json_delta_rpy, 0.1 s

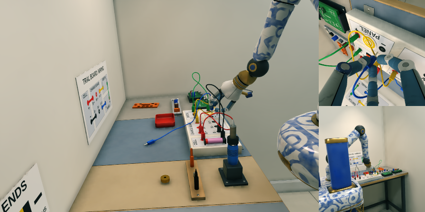R 291 -464 889, 53 -48 -70, 39 87 -30, 14, tips 0 -12 149, 17 10 147, -10 9 149. Base. Camera 483 547 1234, 4 -95 -31, -100 -2 -8

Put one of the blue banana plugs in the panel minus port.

{"arm": {"position": {"x": -1.0, "y": 1.7, "z": -1.9}, "rotation": {"roll": 0.6, "pitch": -0.8, "yaw": 0.0}, "grip": 0.00}}
